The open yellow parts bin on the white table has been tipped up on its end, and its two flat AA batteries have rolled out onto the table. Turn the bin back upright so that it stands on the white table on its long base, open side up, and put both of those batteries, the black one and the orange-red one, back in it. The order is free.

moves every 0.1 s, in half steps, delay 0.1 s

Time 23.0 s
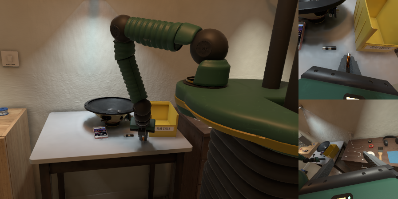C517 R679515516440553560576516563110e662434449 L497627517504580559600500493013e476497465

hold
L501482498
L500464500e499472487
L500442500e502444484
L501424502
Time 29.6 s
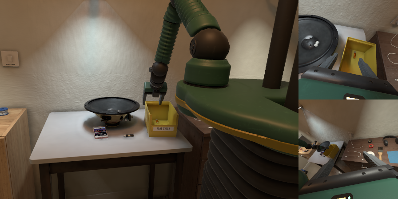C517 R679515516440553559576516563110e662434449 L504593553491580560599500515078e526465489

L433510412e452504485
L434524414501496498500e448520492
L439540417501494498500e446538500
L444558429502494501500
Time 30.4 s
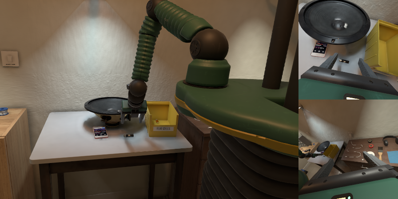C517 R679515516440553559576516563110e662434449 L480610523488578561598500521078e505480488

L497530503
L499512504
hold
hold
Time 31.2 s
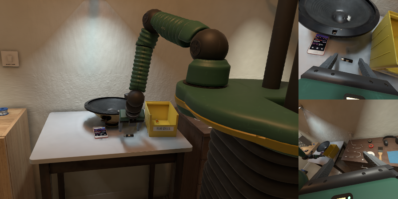C517 R679515516440553560576516563110e662434449 L479620524487579561598500521078e503489490

L496530507
L497524505499502502500
L499518504
hold
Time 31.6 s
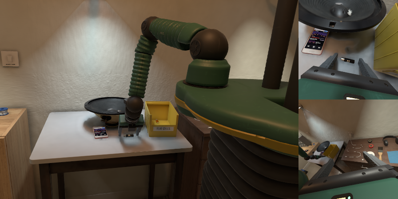C517 R679515516440554559576516563110e662434449 L478626526487579560598500521078e502496492

hold
hold
L499498498502498501460
L499498498502498501460
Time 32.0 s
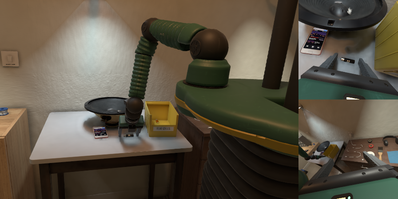C517 R679515516440553560576516563110e662434449 L478627526487579561598500521077e502497492

L501498498500500500460
L500496500500500500460
L500496500500500500490
L501496498500500500490
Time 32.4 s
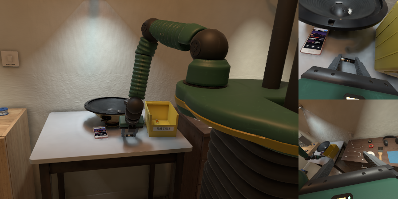C517 R679515516440553560576516563110e662434449 L478627526487578561598500521049e502497492

L501498498500500500490
hold
hold
L499496498
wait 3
L501484498
L500470500
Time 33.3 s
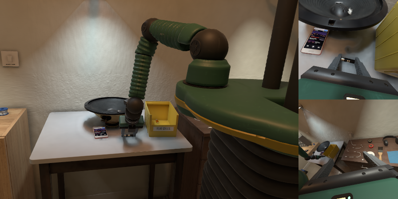C517 R679515516440553560576516563110e662434449 L478627526487578561598500521049e502497492

L504450501
L507434504
L518420511500502500500
L526412517
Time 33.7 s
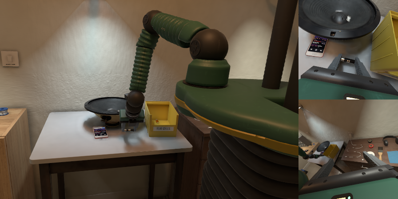C517 R679515516440553560576516563110e662434449 L478618526486578561598501521049e504488491

L537408524501504498500
L542412528
L554422537500504500500
L565438544500504500500
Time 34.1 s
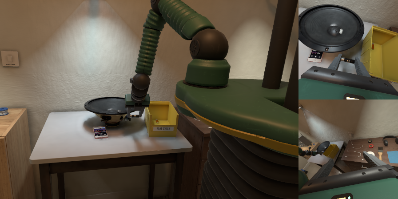C517 R679515516440553560576516563110e662434449 L485600531488578561598500519049e511470487

L575460553500504500500
L580480557500506500500
L582492559500506500500
L580496557501506498500
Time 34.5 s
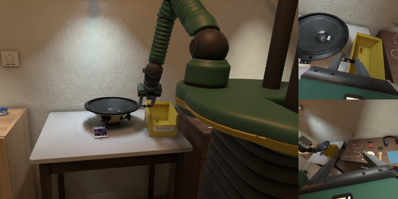C517 R679515516440553560576516563110e662434449 L500591542490579561599500516049e523462486

L572498548
L560498539502504501500
L542496528
L524496517
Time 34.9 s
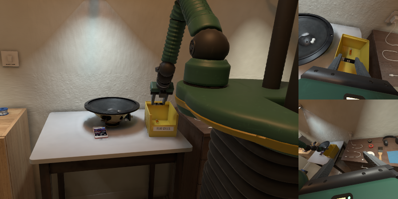C517 R679516516440553560576516563110e662434449 L516591553492579561599500513049e534463489

L511496507
hold
hold
hold
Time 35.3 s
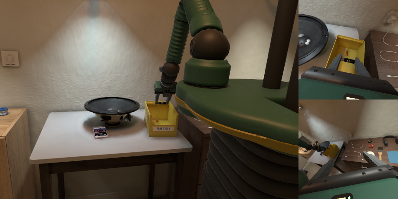C517 R679516516440553560576516563110e662434449 L519591555492578562599500512049e537464490

hold
L496498499
hold
hold
hold
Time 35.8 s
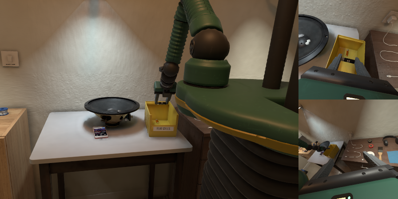C517 R679516516440553560576516563110e662434449 L519591555492578562599500512049e536464490

L498512499
L497530503
L497558512e501556533
L497582518499500498500e501578542
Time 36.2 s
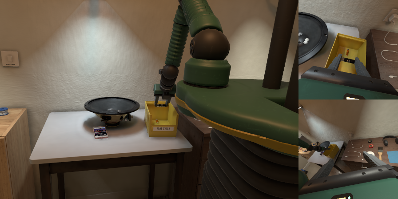C517 R679515516440553560576516563110e662434449 L519596556492578562599500512049e536467492

L497594518e499590541
L495592517500500500500
L496580514
L497564510
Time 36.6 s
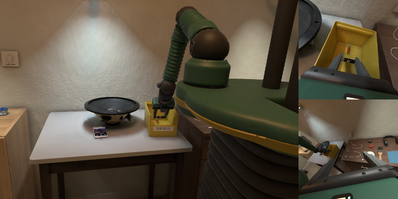C517 R679516516440554559576516563110e662434449 L518615561493579561599499512049e536484500

L498544508
L498528506
L499518504
L499514502500500500513
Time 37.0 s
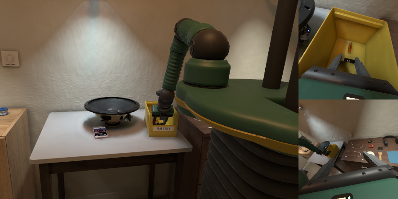C517 R679515516440553560576516563110e662434449 L518625562493579561599500512049e536495502

hold
L499500498
hold
hold
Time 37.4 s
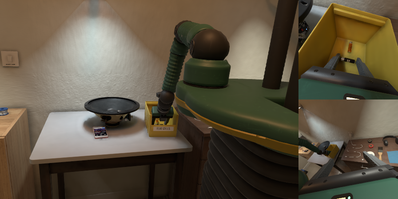C517 R679516516440553560576516563110e662434449 L518626563493579561599500512062e536497503

hold
L499484496
L500464492
L500436485
L501412482502500501500
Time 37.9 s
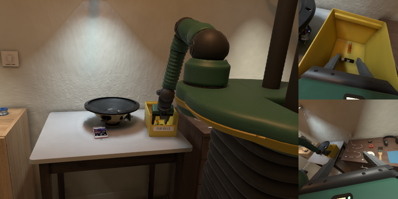C517 R679516516440553559576516563110e662434449 L518622562493579561599500512062e536494502

L502398478
L503392474500500500540
L502392469500500500540
L504394464500500500540
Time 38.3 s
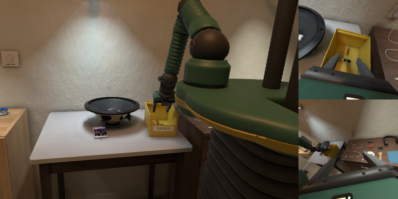C517 R679516516440553559576516563110e662434449 L519601557492578562599500512072e537475496

L506398454500500500531
L506402448
L505412450
L506426456
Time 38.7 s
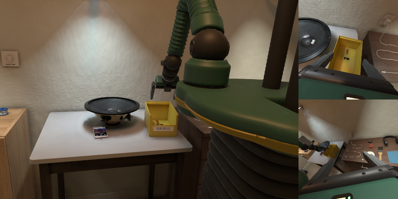C517 R679516516440553559576516563110e662434449 L520580548492578562599500512110e538455483

L504448468
L501468480
L501484490
L499494496
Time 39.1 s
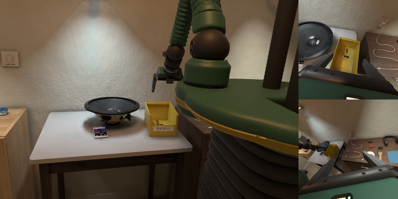C517 R679515516440553560576516563110e662434449 L521571542492578562599500512110e538445472

hold
hold
hold
hold
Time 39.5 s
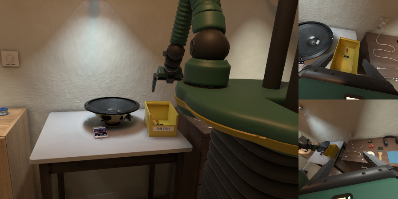C517 R679516516440553559576516563110e662434449 L521571542492578562599500512110e538445472

hold
hold
hold
hold
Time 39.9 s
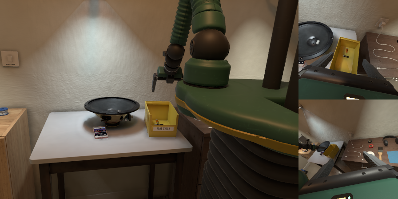C517 R679516516440553560576516563110e662434449 L521571542492578562599500512110e538445472

done
